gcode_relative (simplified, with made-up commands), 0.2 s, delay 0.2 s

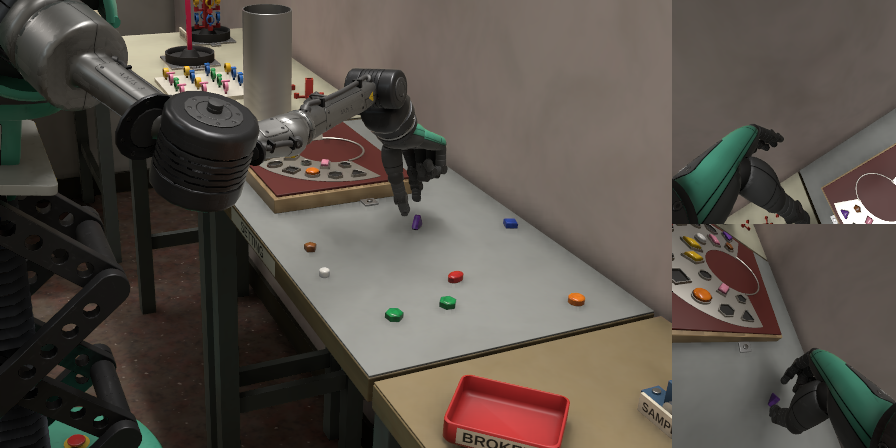R 550 -232 43, 13 -11 -99, 75 66 2, 20, tips 15 23 125, 15 71 125, 7 44 74, -10 41 66, -22 40 59. L 587 119 371, 0 0 -100, -100 0 0, 96, tips 15 12 123, 21 -106 124, 4 -106 125, -13 -107 122, -28 -104 102. Base. Camera -35 -1288 563, 37 83 -42, 92 -39 3

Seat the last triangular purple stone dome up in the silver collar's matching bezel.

T1 G91 G1 X-1.0 Y2.0 Z-0.6 A-5.4 B-4.7 C0.2 S19.9
